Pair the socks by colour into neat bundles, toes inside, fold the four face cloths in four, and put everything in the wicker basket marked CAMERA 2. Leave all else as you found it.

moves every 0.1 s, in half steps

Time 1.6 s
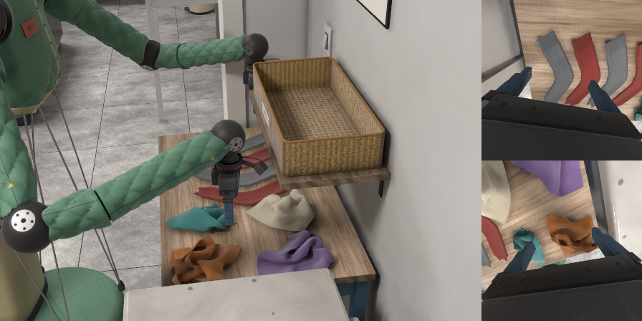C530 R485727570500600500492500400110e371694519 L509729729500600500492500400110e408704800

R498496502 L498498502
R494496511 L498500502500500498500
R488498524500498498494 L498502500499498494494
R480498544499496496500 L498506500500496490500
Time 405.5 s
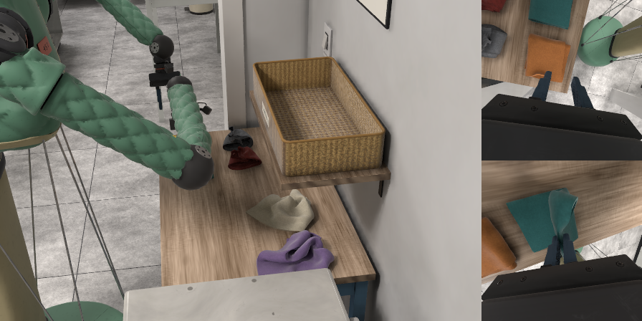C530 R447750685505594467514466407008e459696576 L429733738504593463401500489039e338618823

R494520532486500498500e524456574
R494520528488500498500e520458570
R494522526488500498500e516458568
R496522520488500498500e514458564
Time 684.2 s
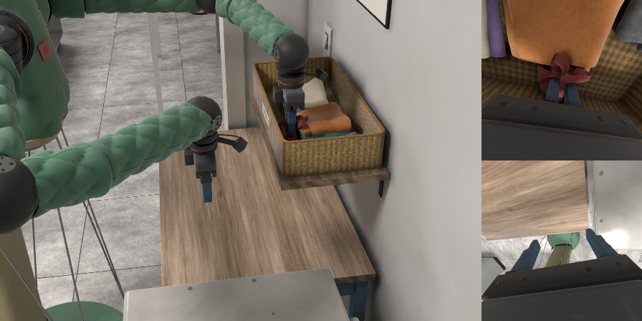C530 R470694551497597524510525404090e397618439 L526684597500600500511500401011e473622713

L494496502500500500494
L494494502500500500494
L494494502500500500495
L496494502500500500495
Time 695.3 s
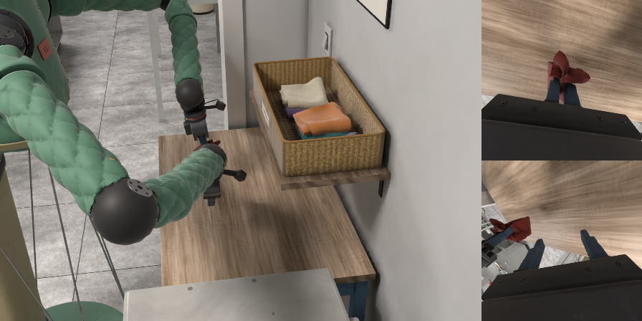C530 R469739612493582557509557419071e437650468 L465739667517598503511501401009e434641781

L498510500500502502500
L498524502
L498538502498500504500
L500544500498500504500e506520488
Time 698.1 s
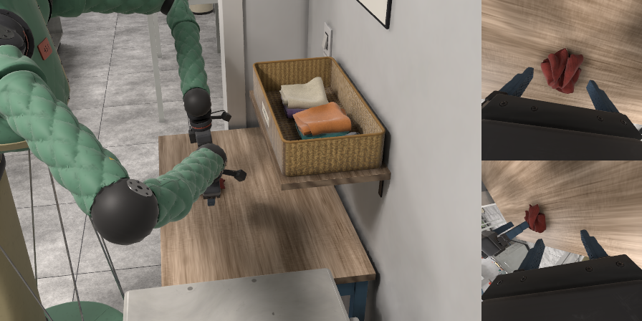C530 R469739612493582557509557419071e437650467 L466747667510599501511500401104e434644780

L496476502
L498490502
hold
hold
hold
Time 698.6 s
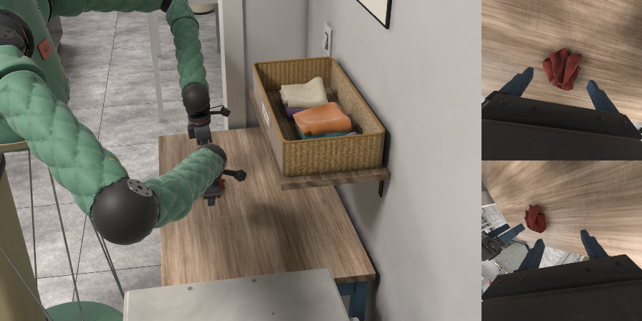C530 R469739612493582557509557419071e437650467 L466744667511599501511500401104e434642780

L504508498500500502500
L512520496500500504500
L520532494498500508500
L524540494498500510500
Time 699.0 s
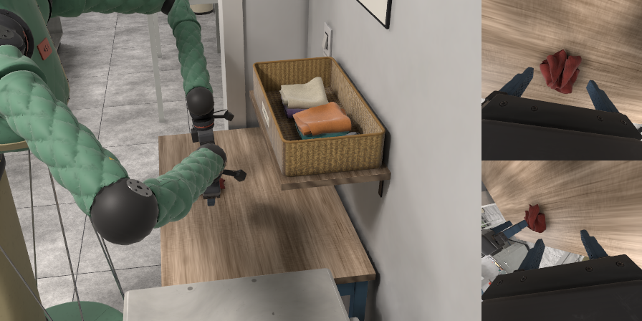C530 R468739612493582557509557419071e437650467 L468748666507600501511500401104e436644778

L520544496498500510500e518520472
L512540496498500510500e516518474
L506540500e512520478
L500540502500500502500
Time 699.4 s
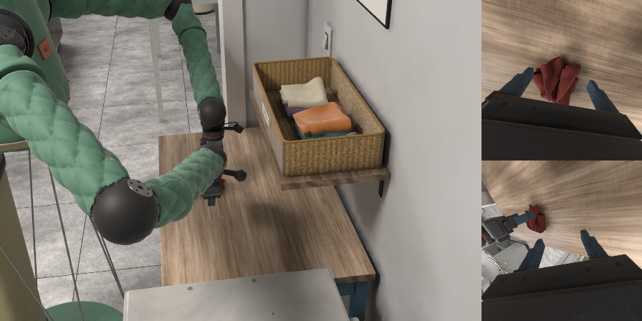C530 R469739612493582557509557419071e437650468 L472758665500600500511500401104e438648774

L498538502
L498536502
L496532500
L498524502500500500486
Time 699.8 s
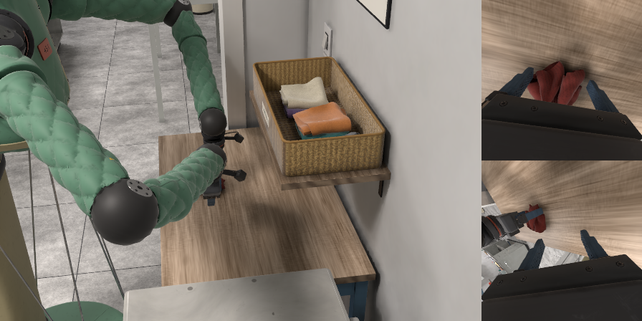C530 R468739612493582557509557419071e437650467 L472766665500600500511500401104e438653772

L498514502
L498504502500500500463
L498498502
L496498504500500498467
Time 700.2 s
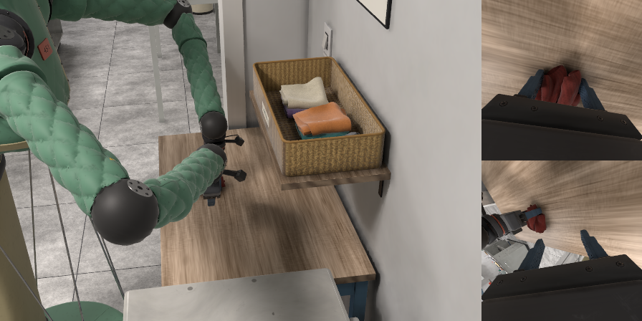C530 R469739612493582557509557419071e437650467 L472768665500600501511501401067e438654772

hold
L496498504500500500490
L496496504500500500490
L496498504500500500490
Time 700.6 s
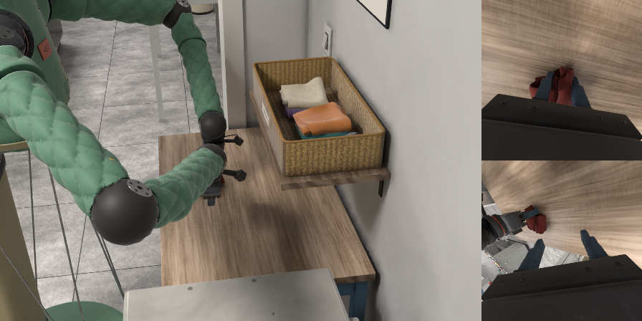C530 R468739612493582557509557419071e437650467 L472768666500600501511501401034e437654772

L496498504500500500490
L498498504498500500490
L498496506498500500490
L498496506500500500492
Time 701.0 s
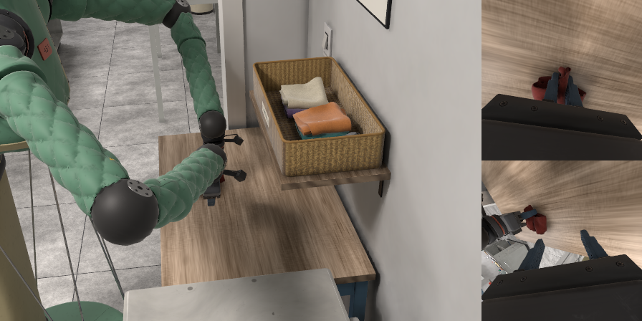C530 R469739612493582557509557419071e437650467 L471768667500600500511500401014e437654773

L498496504500500500493
L498498500500500500495
hold
hold
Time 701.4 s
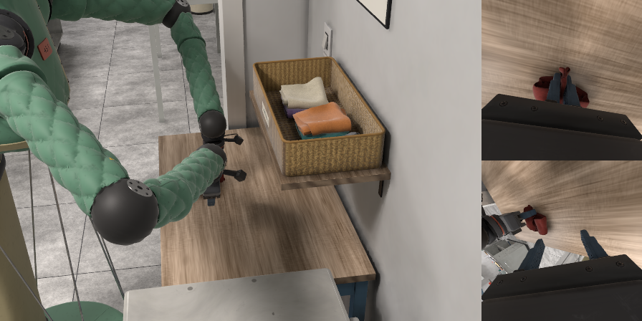C530 R469739612493582557509557419071e437650467 L471768667500600500511500401008e437654773

L498496502
hold
hold
L496496502
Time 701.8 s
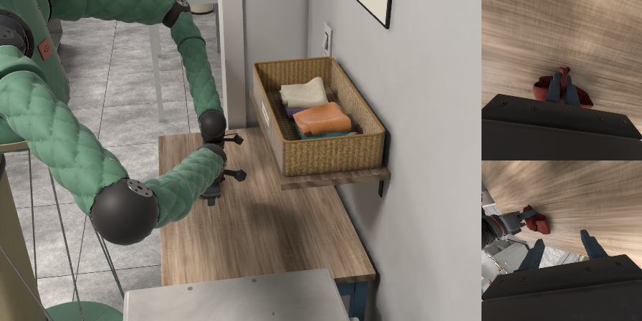C530 R469739612493582557509557419071e437650467 L471768667500600500511500401008e437654773

L496492502
L498486502
L498482502e506488498
L498478504
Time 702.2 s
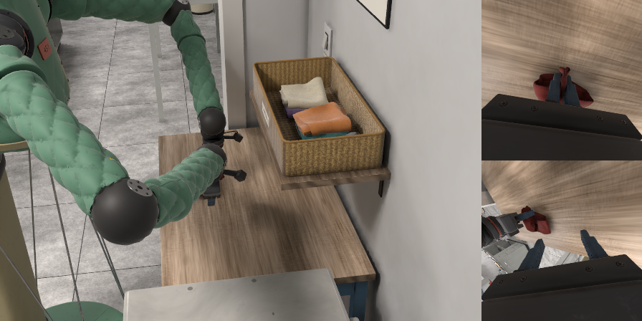C530 R469739612493582557509557419071e437650467 L471765667500600500511500401008e437652774

L496478504
L496478504
L496474504
L496472506500498498500
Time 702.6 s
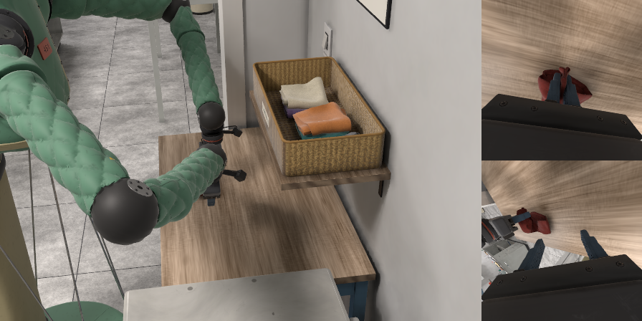C530 R469739612493582557509557419071e437650468 L471760668500600500511500401008e436650775

L496470508500496496500
L494470508502492494500
L492468508502490492500
L492466510502488490500e496486510
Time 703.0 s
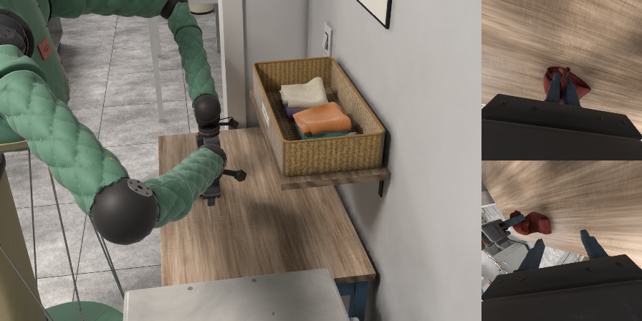C530 R469739612493582557509557419071e437650468 L470754669505600502517501401008e434648778

L492462512502488490500
L492460512502488492500
L492460512502488492500
L492466512500490492500
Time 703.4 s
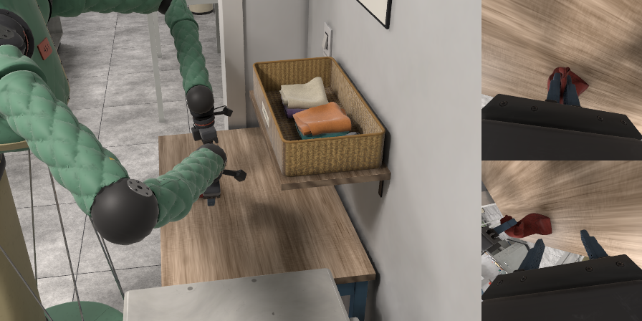C530 R469739612493582557509557419071e437650467 L469746671512599504526501403008e432644782

L494476510500492494500
L494486506
hold
hold
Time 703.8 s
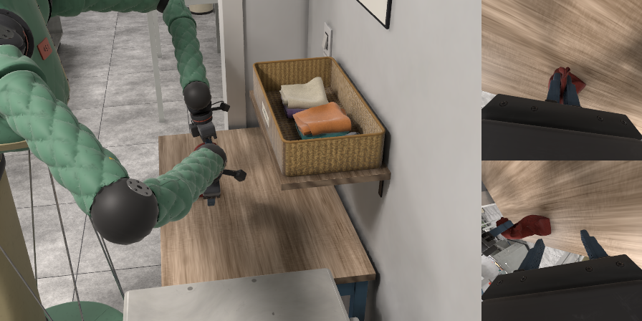C530 R469739612493582557509557419071e437650468 L468744673513599504528500404008e430643784

hold
hold
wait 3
L498498504500494498500
L498498506500488498500
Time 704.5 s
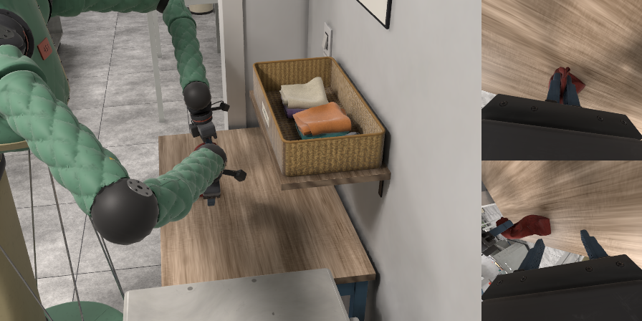C530 R469739612493582557509557419071e437650468 L468744673514599504531500405008e430644784

L496500510500480498500e502504496
L496502516502474498500
L496504518502472498500
L494504518502472498500
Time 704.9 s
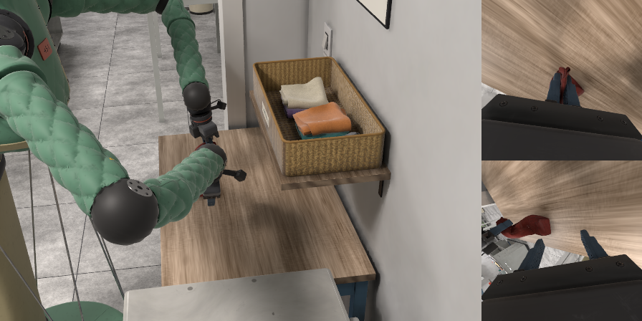C530 R469739612493582557509557419071e437650467 L468745676514599508548500412008e429645784

L494506518500472498500
L494506520500472498500
L494506520502472498500
L494508518502472498500e496510500
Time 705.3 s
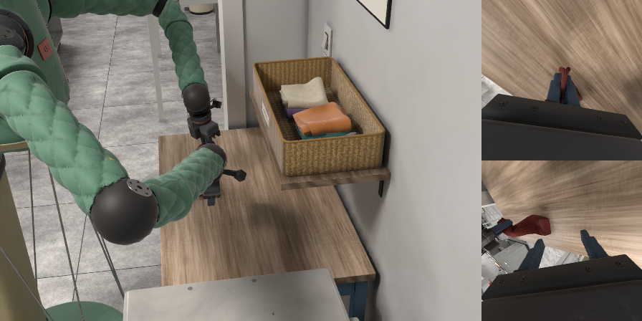C530 R468739612493582557509557419071e437650467 L467747680513598512565500424008e426648786

L494510520500472498500
L494510520500472500500
L492512522500470500500
L492514522500470500500
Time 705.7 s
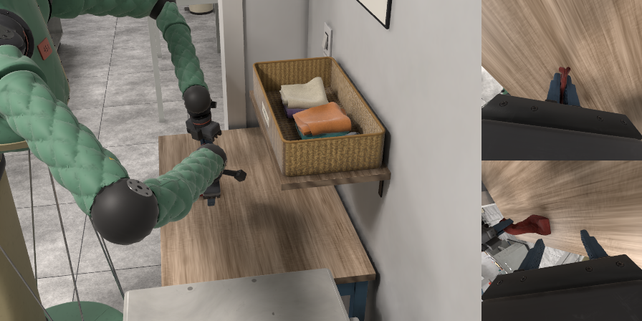C530 R469739612493582557509557419071e437650467 L466750684510598514579500439008e423650788

L492516524500472500500
L492518524500472500500e490510504
L492516524500472500500
L492516524500472500500
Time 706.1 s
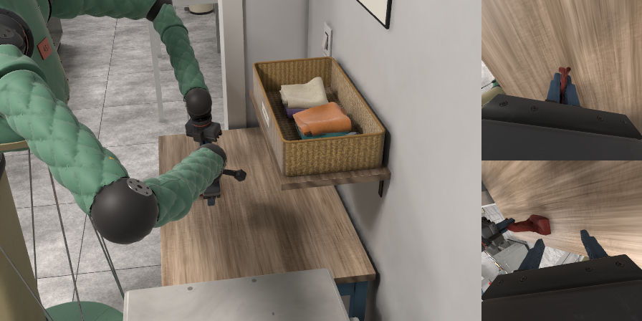C530 R469739612493582557509557419071e437649468 L465754689507598516590501457008e419653789

L492518524498476500500
L492518524494478500500
L492518526492478502500
L490520526494480502500
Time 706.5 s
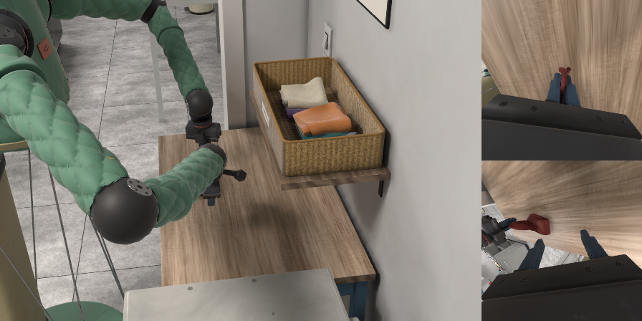C530 R468739612493582557509557419071e437650468 L463758694504599513596500472008e414655793

L492520526494480500500
L492520524494480500500e484504510
L494518522494482502500
L496512516496488502500
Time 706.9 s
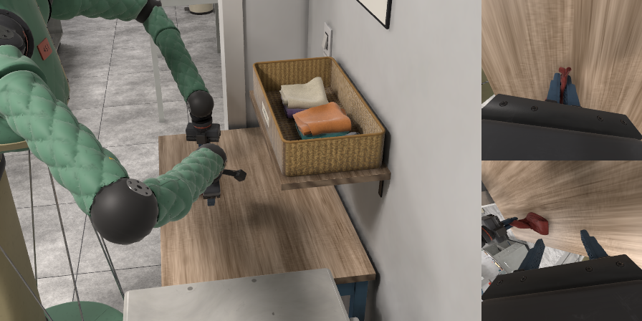C530 R468739612493582557509557418071e437650467 L462763699501600509599500485008e409656796

L496504508498494500500
hold
hold
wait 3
L500498498
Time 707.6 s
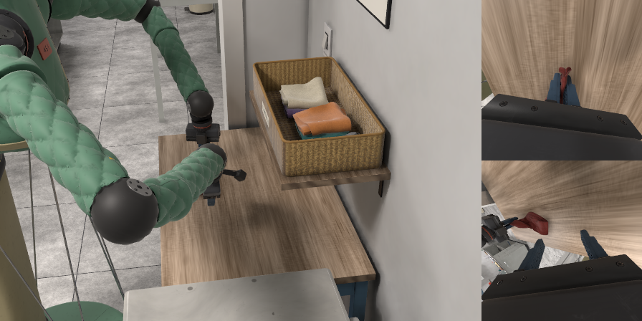C530 R468739612493582557509557418071e437650468 L462763700501600509599500486008e408656797

hold
hold
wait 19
L498492494502506500500
L498484488504514498500
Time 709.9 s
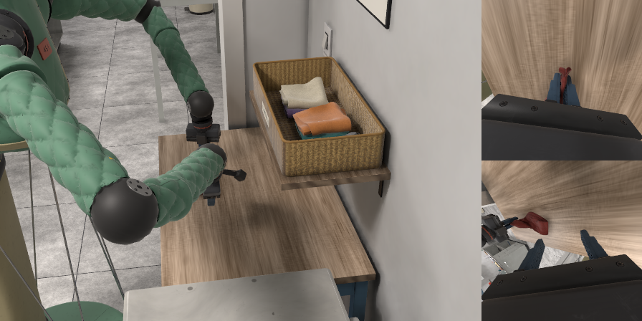C530 R468739612493582557509557418071e437650467 L462763699501600509599500484008e408656796

L500476482506524498500
L500470476508530498500
L500468474510534496500
L500470474510536496500e538486478
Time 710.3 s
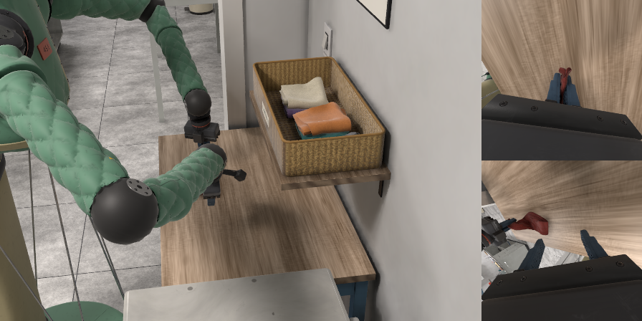C530 R469739612493582557509557418071e437650468 L462757694506599514593499464008e413655794

L500474476510534496500e538486478
L502478478508534496500e534486480
L500480478506536496500
L502480476504536496500
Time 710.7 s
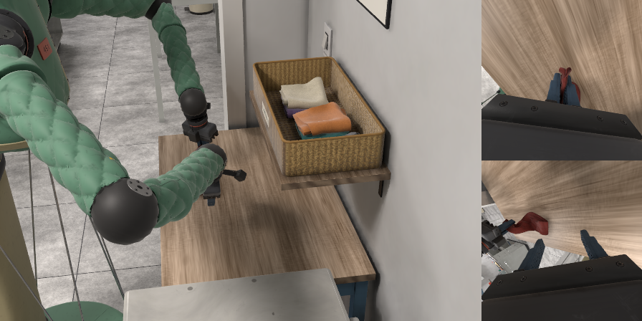C530 R469739612493582557509557419071e437650468 L463753689513598517581500441008e419651790

L502482478504536496500
L502484478504536496500
L502484480504536494500
L504486480504536494500e522484488
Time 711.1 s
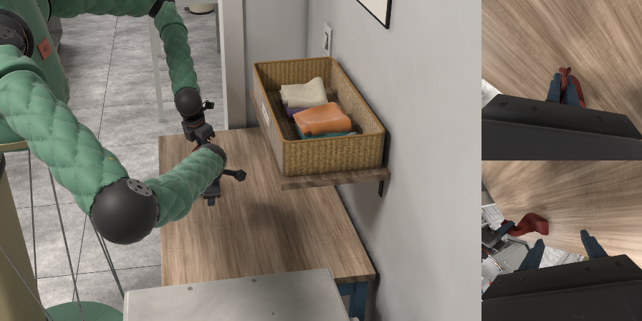C530 R468739612493582557509557419071e437650468 L464750684520597516563500422008e422649788

L504486480504538494500e524482486
L502488478504536496500e522484488
L500490480502536496500e514490490
L500490480502536496500e514486492
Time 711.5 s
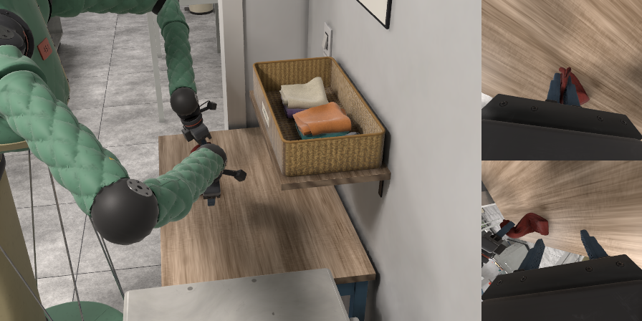C530 R469739612493582557509557419071e437650468 L465748680528595512540500408008e426646787

L500492480500536496500e512486494
L500492480500536496500e514484492
L498494480500538498500
L498492480500538498500
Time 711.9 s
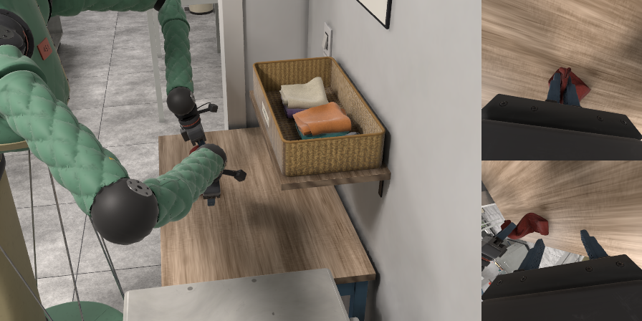C530 R468739612493582557509557419071e437650468 L465747675532595505514500401008e428643786

L498492480500536498500
L498494482500536498500
L498494482498536498500e512478494
L496494482498538498500
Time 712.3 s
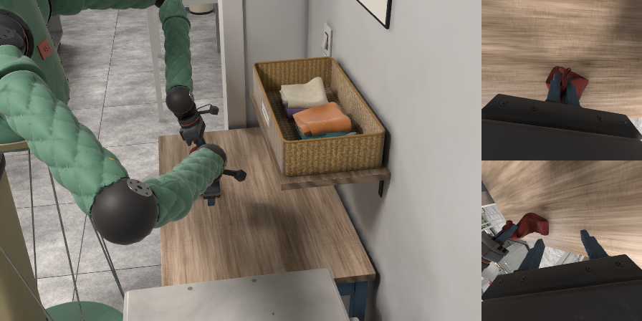C530 R469739612493582557509557419071e437650468 L465746671534594495487500401008e430639786

L496496484500536500500
L496498484502536502500
L496498484502536502500
L492500484502536502500e524472484
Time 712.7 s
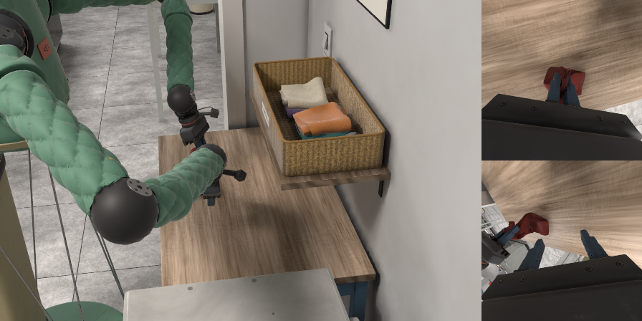C530 R468739612493582557509557419071e437650468 L465745668531594488461501408008e432635784

L490500484502538502500e528466480
L490500484502538504500e526470480
L488500486502536504500e514488488
L488500486502536504500e506502494
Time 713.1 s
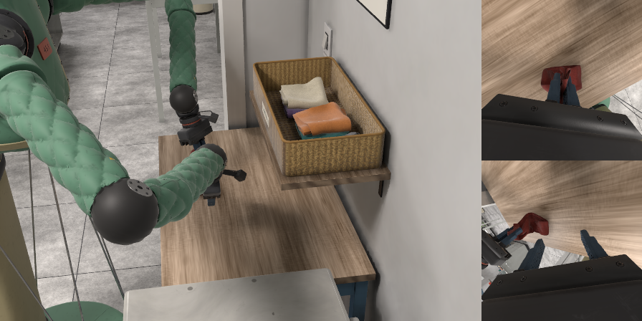C530 R469739612493582557509557419071e437650468 L463746664524595482438501422008e436630782

L488502488502536504500e510498490
L490502488502536502500e512496488
L490502488502536502500e510500490
L488502488504538502500e516496484
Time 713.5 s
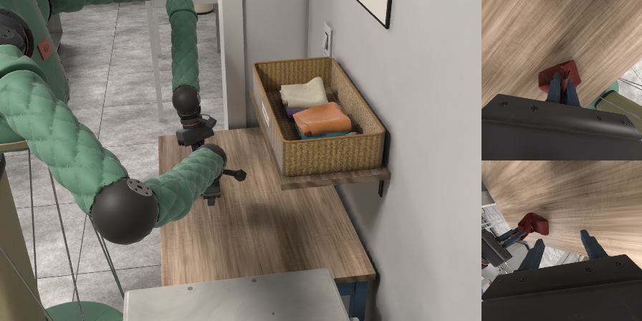C530 R469739612493582557509557419071e437650468 L462747661517596478420501441007e437630781

L488502488504538502500
L490502488504536502500e524490474
L490504490506534502500e516504482
L488504490506534502500e518502480
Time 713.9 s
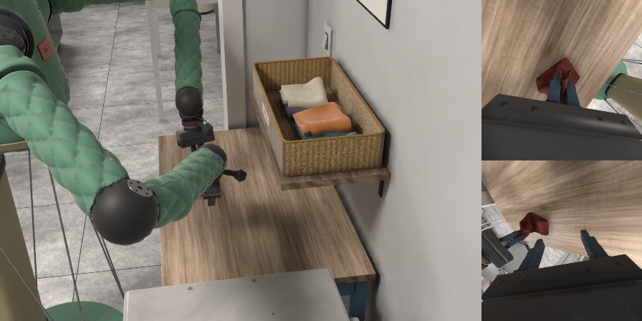C530 R469739612493582557509557419071e437650468 L460748658509597478407501464007e440629777

L488506492506536502500e518504478
L490506492506538502500e514510482
L488506492506536502500
L490506492504536500500
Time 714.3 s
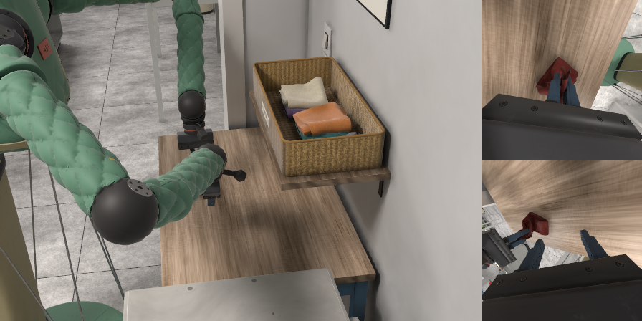C530 R468739612493582557509557419071e437650468 L458750656502598480400500490007e443630774

L492504494504528500500e520496476
L492504496504520500500e510508486
L494500498502512500500e506506492
hold
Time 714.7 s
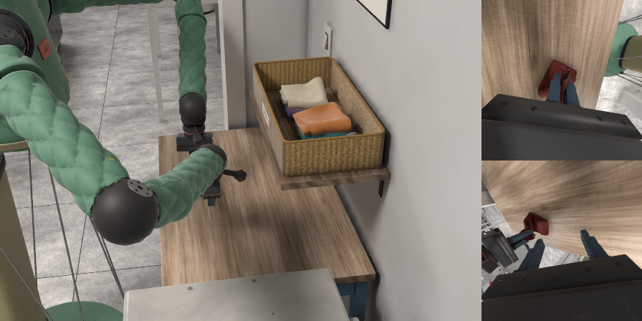C530 R469739612493582557509557419071e437650468 L457751655499598483400500506007e445630771

hold
hold
hold
hold
L498498500500502494500
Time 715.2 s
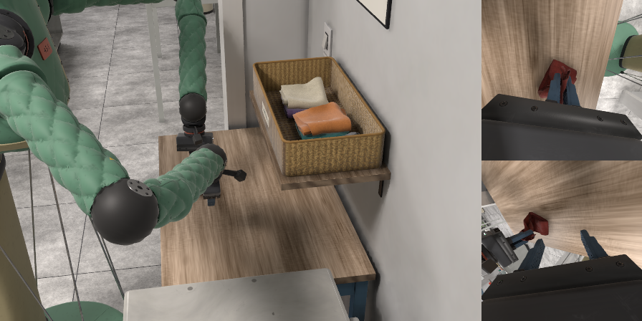C530 R469739612493582557509557419071e437650467 L457751655500598483400501506007e445630771

L500498500500504486500
L500496500500506478500
L502494498498508474500
L500494498498510470500
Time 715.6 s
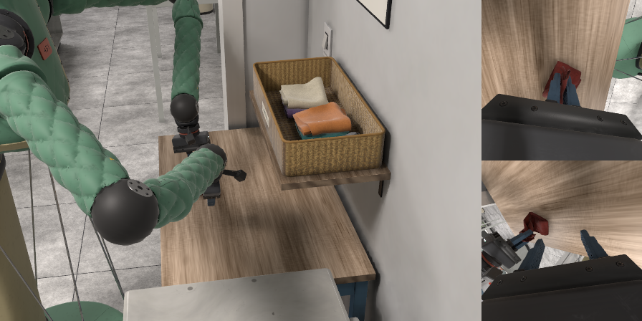C530 R468739612493582557509557419071e437650468 L458750655514597482402517511007e444633773

L502496498498508468500
L502496496498508468500
L502498496500508468500
L502498496500508470500e488532504
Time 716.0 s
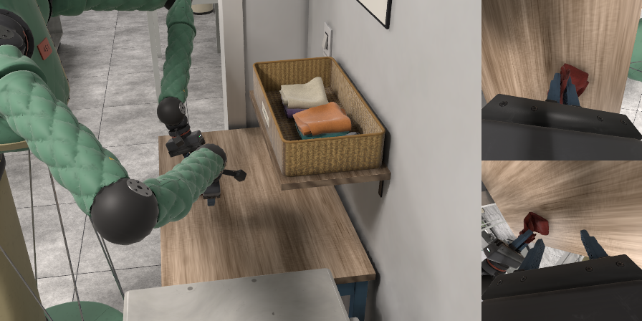C530 R468739612493582557509557419071e437650467 L458750653535592480409538517007e440640775

L502498496498508470500
L500498498498508468500
L500498498496506468500e480538506
L500498496494504468500
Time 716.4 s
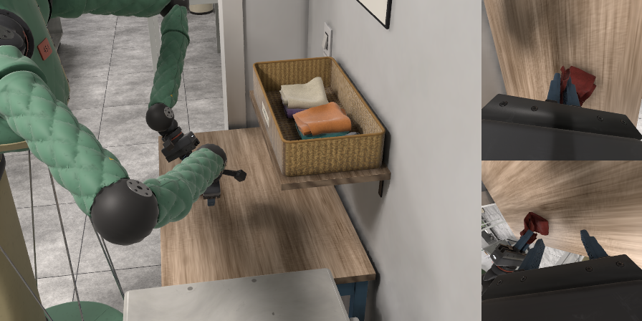C530 R468739612493582557509557419071e437650467 L459750653553581476421558520007e436647777

L500500496494502468500
L500502496494502468500
L500502496494502468500
L500502496494502468500e478544500
